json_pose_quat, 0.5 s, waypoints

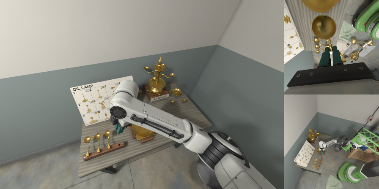R 685 353 236, -24 22 -94, -68 -73 0, 13. Base. Head 10 47. Camera 521 209 690, 67 12 -73, 18 -98 0
{"arm": {"position": [0.685, 0.353, 0.236], "rotation": [0.061, -0.918, 0.361, 0.155], "gripper": 0.013}, "base": [0.000, 0.000, 0.000], "head": [0.182, 0.825]}

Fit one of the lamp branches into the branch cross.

{"arm": {"position": [0.697, 0.334, 0.277], "rotation": [0.119, -0.671, 0.723, 0.110], "gripper": 0.000}}
